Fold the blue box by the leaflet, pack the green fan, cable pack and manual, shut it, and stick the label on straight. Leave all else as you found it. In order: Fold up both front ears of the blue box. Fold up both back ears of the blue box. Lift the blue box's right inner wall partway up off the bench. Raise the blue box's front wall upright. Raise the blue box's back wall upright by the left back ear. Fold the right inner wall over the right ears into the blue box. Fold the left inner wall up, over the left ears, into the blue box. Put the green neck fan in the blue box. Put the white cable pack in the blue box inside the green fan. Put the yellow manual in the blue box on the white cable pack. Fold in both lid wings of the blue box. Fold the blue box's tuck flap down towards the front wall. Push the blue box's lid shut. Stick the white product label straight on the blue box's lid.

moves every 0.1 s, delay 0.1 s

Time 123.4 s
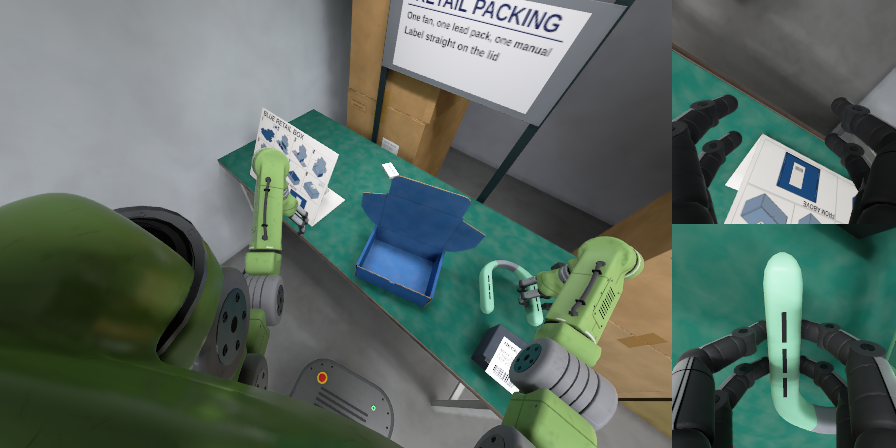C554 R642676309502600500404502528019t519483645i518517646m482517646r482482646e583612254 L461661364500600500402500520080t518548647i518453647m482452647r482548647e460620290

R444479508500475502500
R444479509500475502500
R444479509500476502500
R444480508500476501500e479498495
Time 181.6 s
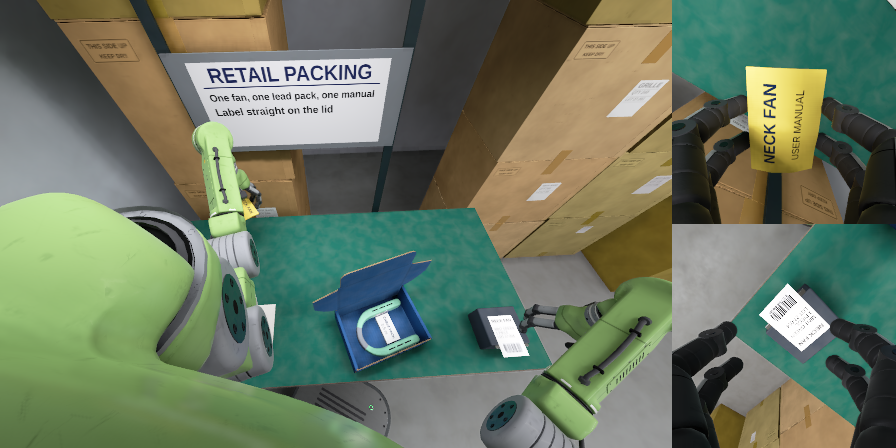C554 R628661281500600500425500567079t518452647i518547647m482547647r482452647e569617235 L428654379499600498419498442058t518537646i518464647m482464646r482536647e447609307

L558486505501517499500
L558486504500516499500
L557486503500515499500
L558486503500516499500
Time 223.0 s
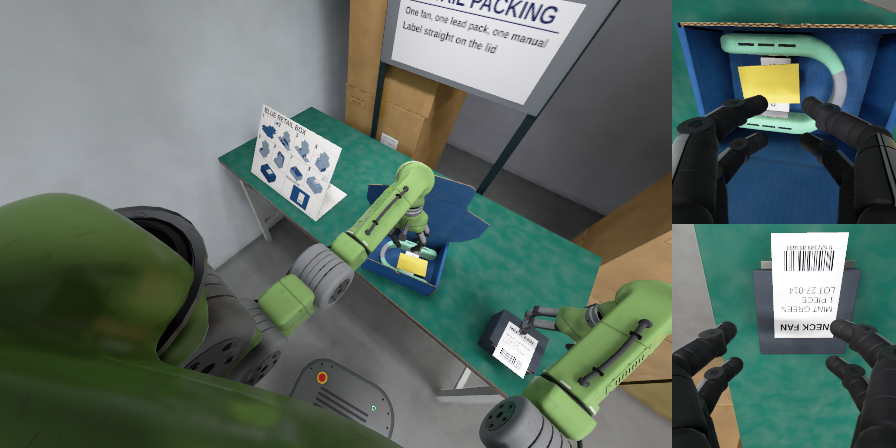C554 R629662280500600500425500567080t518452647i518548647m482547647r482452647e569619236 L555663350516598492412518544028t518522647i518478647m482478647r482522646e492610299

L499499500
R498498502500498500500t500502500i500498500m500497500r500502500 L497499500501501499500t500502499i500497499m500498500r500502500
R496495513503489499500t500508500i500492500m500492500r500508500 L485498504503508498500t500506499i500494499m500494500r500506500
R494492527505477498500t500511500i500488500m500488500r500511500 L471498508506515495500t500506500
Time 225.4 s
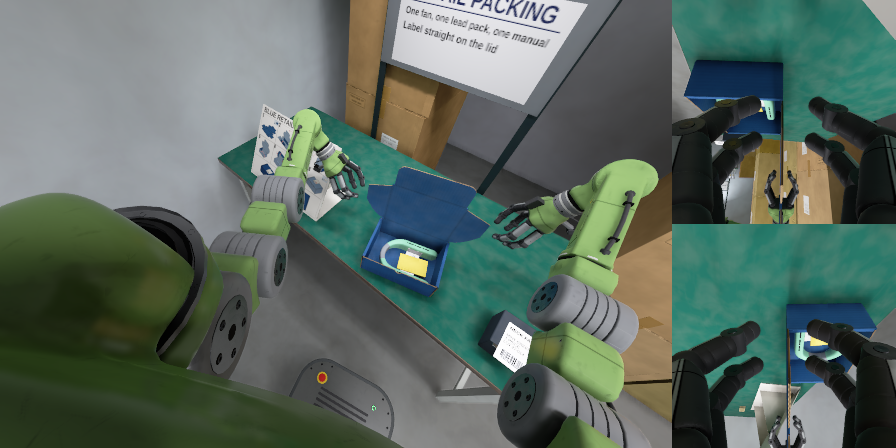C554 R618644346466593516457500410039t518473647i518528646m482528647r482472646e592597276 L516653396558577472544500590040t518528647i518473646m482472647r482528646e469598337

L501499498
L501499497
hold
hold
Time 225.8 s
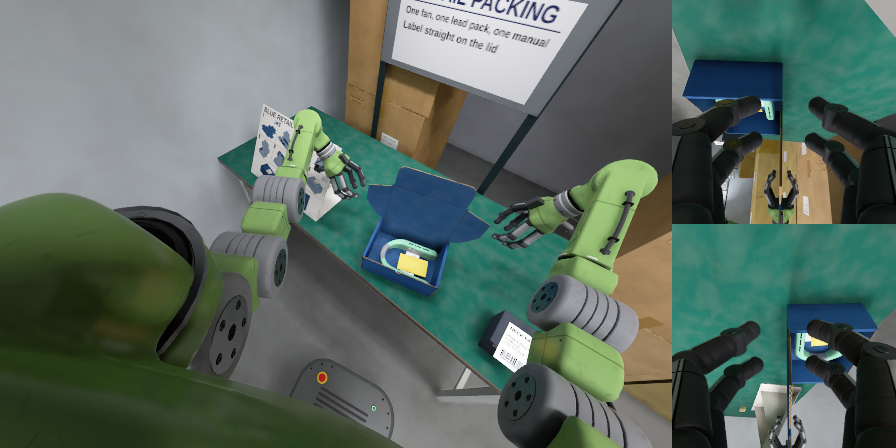C555 R618645346466593516456500410039t518473647i518528646m482528647r482472646e592597275 L516654395558577472544500590040t518528647i518473646m482472647r482528646e470598336

hold
R489499502t500504500i500496500m500496500r500504500 L509499493t500496500i500504500m500504500r500496500
R479500507t500505500i500495500m500495500r500505500 L519499489t500495500i500505500m500505500r500495500
R472500509m500495500 L525499485t500495500m500505500
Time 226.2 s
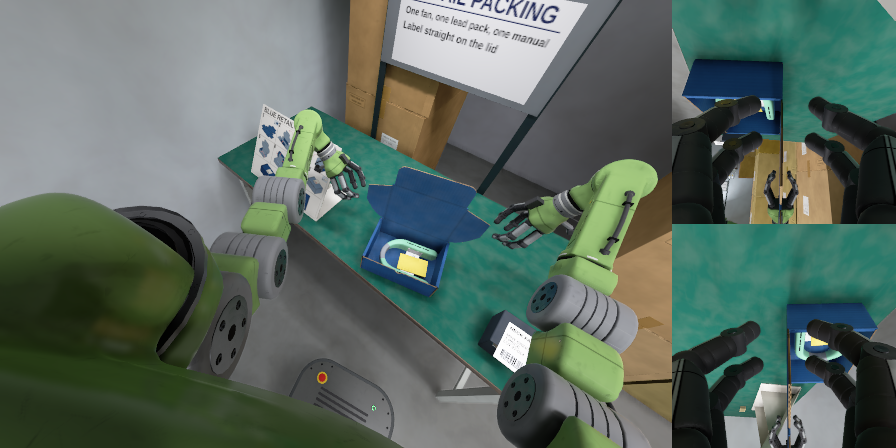C554 R618644346466593516456500410039t518473647i518528646m482528647r482472646e592598276 L516653396558577472543500590040t518528647i518473646m482472647r482528646e470599336

R472499510t500505500i500495500m500495500r500505500 L526498485t500495500i500505500m500505500r500495500
R472499509t500505500i500495500m500495500r500505500e487507505 L526499484500501499500t500495500i500505500m500505500r500495500
R476499508t500505500m500495500 L523499486t500495500m500505500r500495500
R485500504t500505500i500495500m500495500r500505500 L514500491t500495500i500505500m500505500r500495500
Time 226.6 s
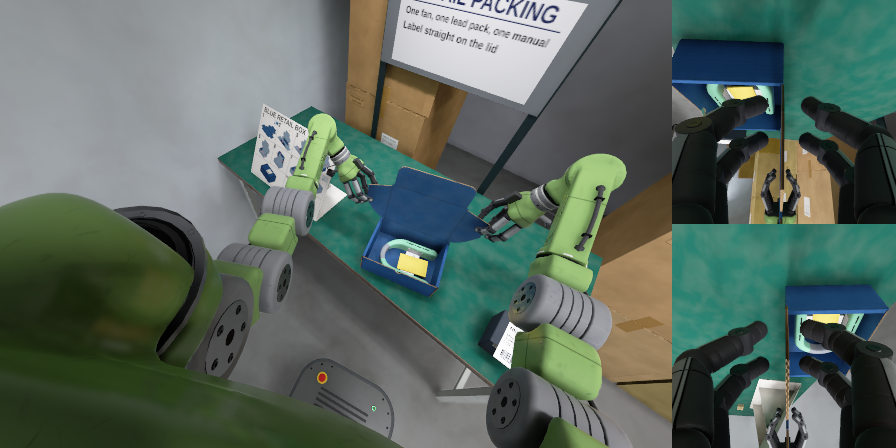C554 R606644352466593516456500410026t518480646i518521646m482521647r482479646e586600277 L528653390558577472544500590026t518521647i518479646m482479647r482522646e475602331

R493498502t500505500i500495500m500495500r500504500 L505498496500500500500t500495500i500505500m500505500r500495500
R499499499t500505500m500495500r500504500 L500499498t500495500m500505500r500495500
Rt500505500i500495500m500495500r500505500 Lt500495500i500505500m500505500r500495500
Rt500505500i500495500m500495500 Lt500495500i500505500m500505500r500495500
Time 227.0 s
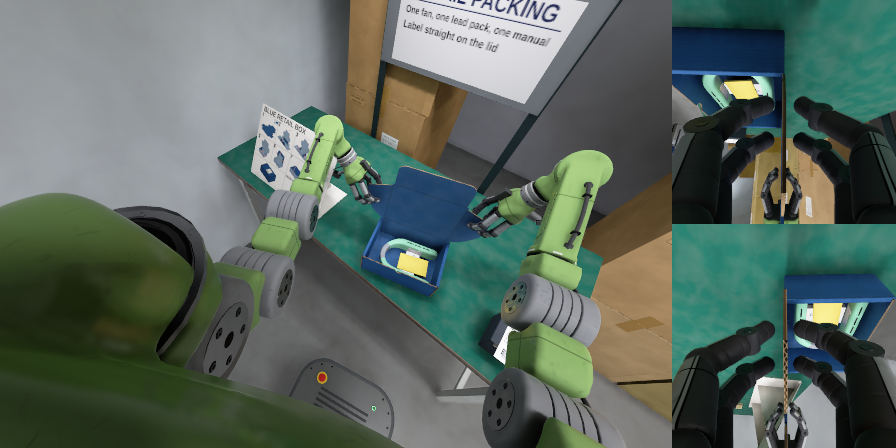C554 R602644353466593516456500410014t518486646i518516646m482516647r482483646e584601278 L532653387558577471544500590015t518515647i518484646m482484647r482516647e477603330

Rt500505500i500495500m500495500r500505500 Lt500495500i500505500m500505500r500495500
Rt500505500i500495500m500495500r500505500 Lt500495500i500505500m500505500r500495500
Rt500505500i500495500m500495500r500505500 Lt500495500i500505500m500505500r500495500
Rt500504500i500495500m500495500r500505500 Lt500495500i500505500m500505500r500495500
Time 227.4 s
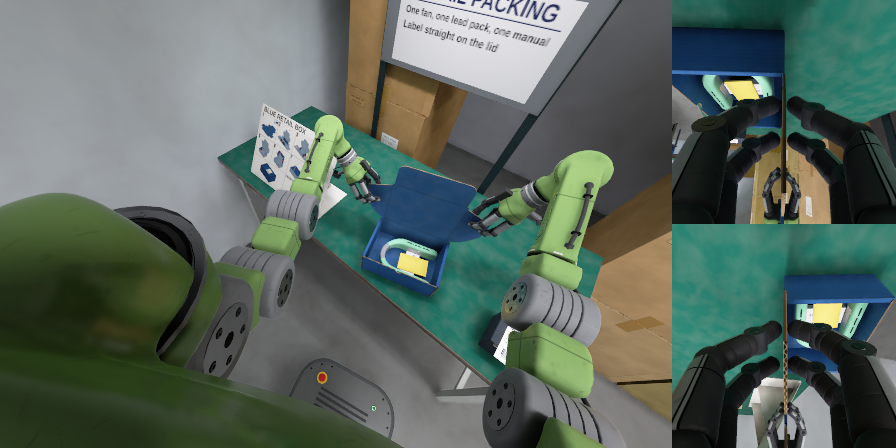C554 R602644353466593516456500410003t518492646i518511647m482510647r482488646e584601278 L532653388558576471544500590003t519509647i518490647m482490647r482511647e477603330

Rt501500500i500500499m500499500r500505500 Lt500500499i500502500m500505500r500495500
Rt500502499i500498499m500498499r500503500 Lt500487493i500518491m500518491r500483491
Rt500514493i500480490m500480490r500518491 Lt500475484i500534476m500534476r500467477
R499499498t500526484i500464477m500463475r500533477 Lt500467476i500544463m500544462r500456463
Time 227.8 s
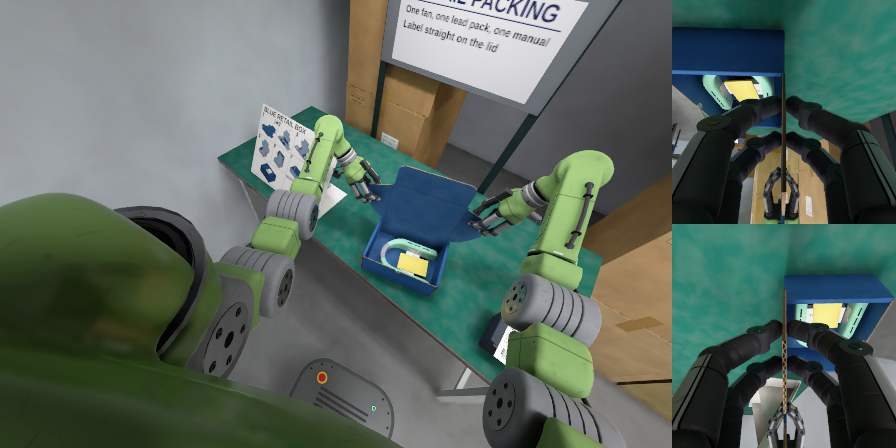C554 R602644353466593516456500410001t519493647i518510647m482509647r482492647e584601278 L532653388558576471544500590000t519507647i518492647m482493647r482508647e477603330

Rt500533476i500455463m500454462r500543464 Li500543465m500543464r500458465
Ri500456464m500456463r500542465 Lt500469478m500542465
R499498498i500456465
Rm500457464
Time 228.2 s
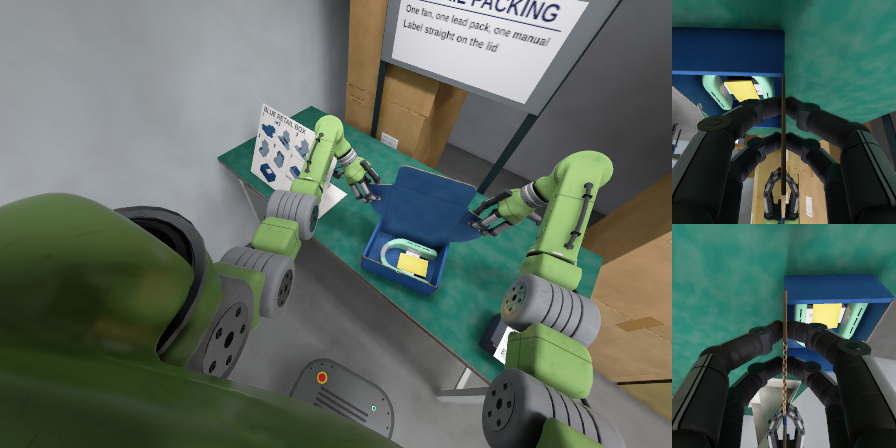C554 R602644353466593516456500410000t518495646i518507646m482506646r482494646e584601277 L532653387558577471544500590000t519505645i518493646m482494646r482506646e477603330

Rt500531478
R498498496500506500500 L498499497500494500500
R495498493500516500500 L497499492500484500500
R493499489500524500500 L496499487500476500500
R491498488501527500500 L496498484500473500500
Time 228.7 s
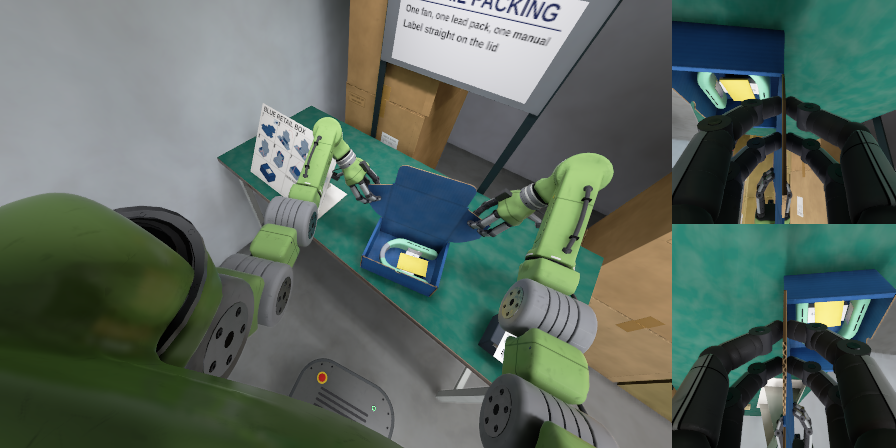C555 R601644352468593519448500415000t519495646i518507646m482506646r482494646e582603274 L531653386560577477535500594000t519505645i518493646m482494646r482506645e475607325

R490498489501528500500 L497499483500472500500
R490499491500528500500 L499499484500472499500
R490500493500528501500 L501500486500472499500
R489500494500528501500 L503500486499472500500
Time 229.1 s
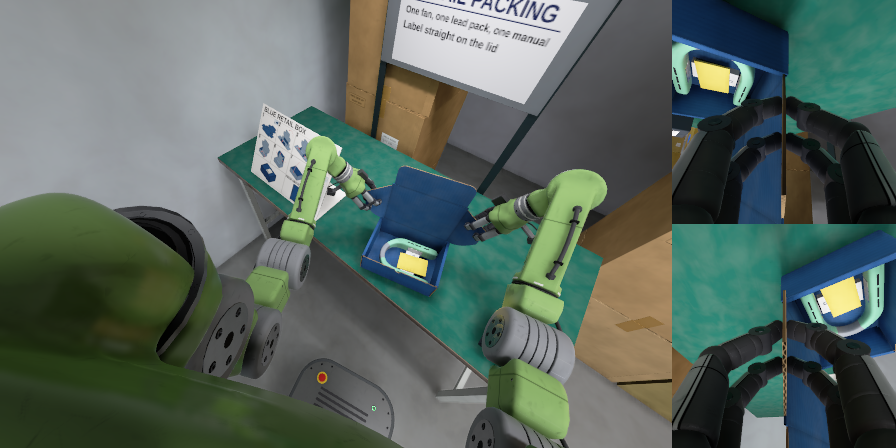C554 R598644349479593531419501441000t519495646i518507646m482506646r482494646e575611266 L531653382564577502497499600000t519505645i518493645m482494646r482506645e471620307

R488499495500528500500 L504500486499472500500
R488499496500528500500 L505499486500472499500
R487499497501528501500 L506499487500472499500
R487499498501528501500 L507499487500472500500
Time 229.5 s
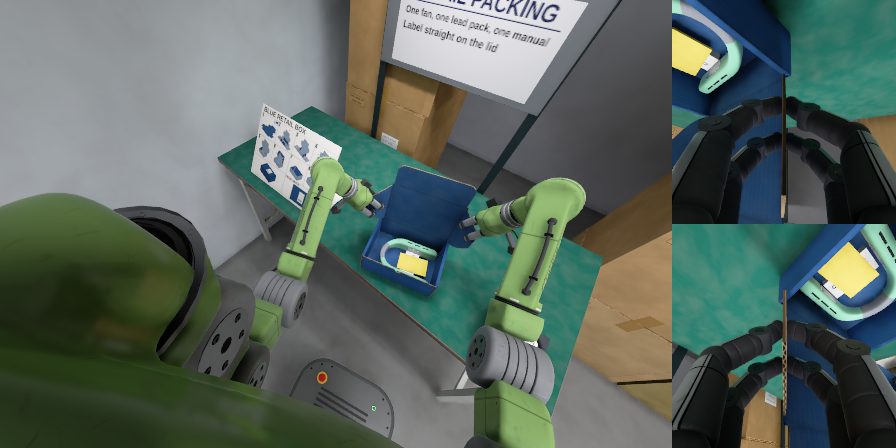C554 R595644347491593536404501473000t519495646i518507646m482506646r482494646e568616260 L531653378559577524463500593000t519505645i518493645m482494646r482506645e470627290

R487499499500528500500e486507496 L509500488500472500500e501502486
R487499500501528500500 L510500489501472499500
R486501499503528500500 L510501489502472498500
R485501497505527499500 L509502487504473497500
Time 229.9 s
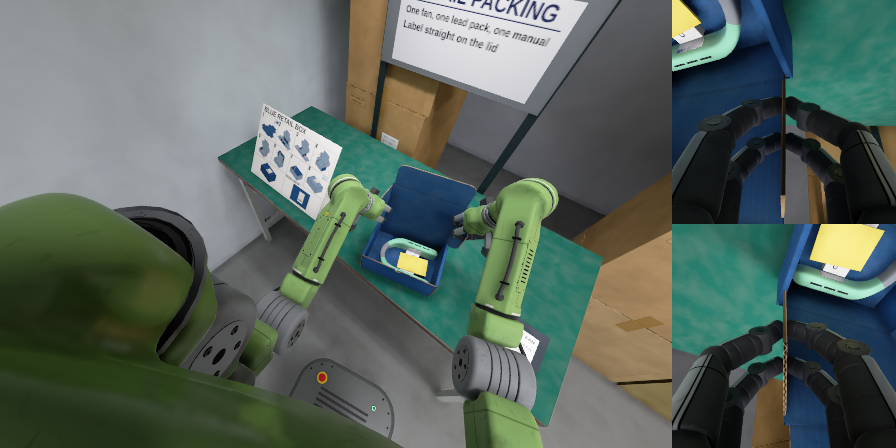C554 R590644347507593537402500518000t519495646i518507646m482506646r482494646e562618258 L535653374543577548426499567000t519505645i518493645m482494646r482506645e470629281

R485506491510521496500 L505506485509478493500
R485512482518512493500 L498512482517487490500
R485518474524504490500 L492517481523495488500
R486522472526501488500 L490520481526499488500
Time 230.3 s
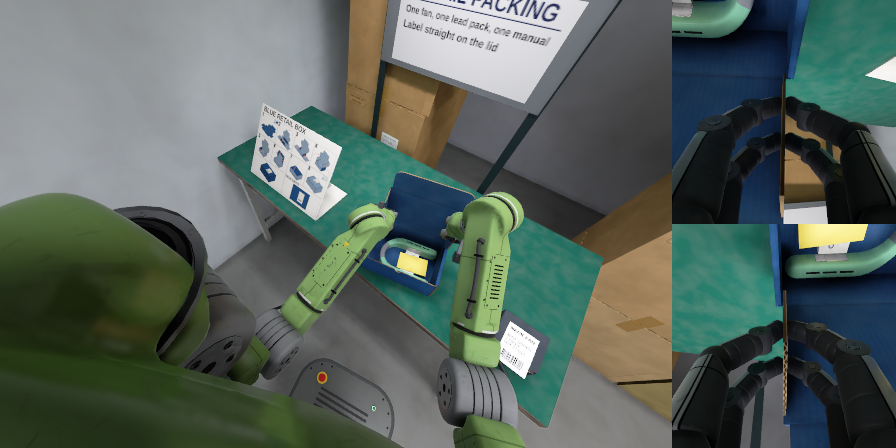C554 R585646344523586545411500546000t519495646i518507646m482506646r482494646e554625247 L536655368532566568409500542000t519505645i518493645m482494646r482506645e466632270

R489524476524500488500 L491521485525500488500t500470479i500542466m500543464
R491525480522499488500 L493521488523501489500
R494521484518499490500 L496517491518501491500
R496512490511499494500 L499510494510501495500
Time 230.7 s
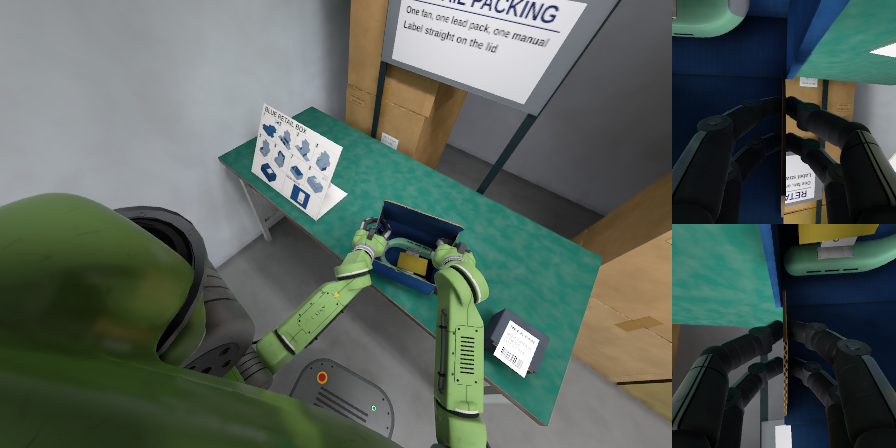C554 R581652337535565568412498547000t518495646i518507646m482506646r482494645e549637219 L534661364538537584409501541000t519505645i518493645m482494646r482506645e453639258

L500503497504500498500
R500501499501500500500 L500500499
hold
hold
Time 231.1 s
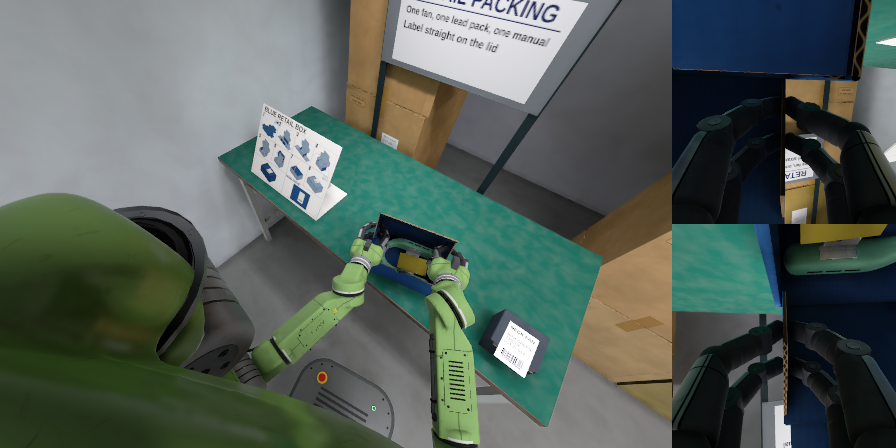C554 R580656334538553576411499546000t518495646i518507646m482506646r482494645e548638211 L533664362541524588409502542000t519505645i518493645m482494646r482506646e450641256

Rt500520488i500471482m500470481r500528482
Rt500504498i500494498m500494498r500506498
Rt500499500i500501500m500501500r500499500
Rt500499500m500501500r500499500
Rt500499499i500502499m500501499r500499499
Rt500499499i500502499m500502499r500499499
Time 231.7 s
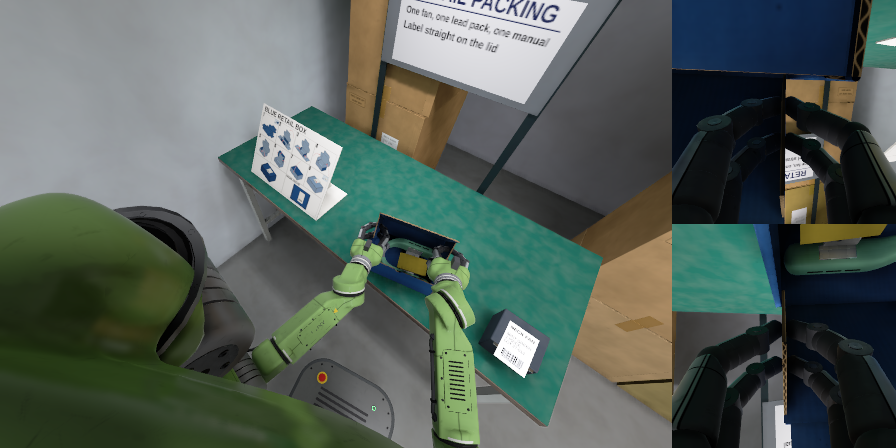C554 R580656334538553576411499546000t518493646i518509646m482508647r482492646e548638211 L534664362541524588409502542000t519505645i518493645m482494646r482506646e451641256

Rt500493500i500508501m500508500r500493500
Rt500485500i500513501m500514500r500485500
Rt500478499i500517501m500517500r500480500
Rt500479499i500519500m500518500r500480500
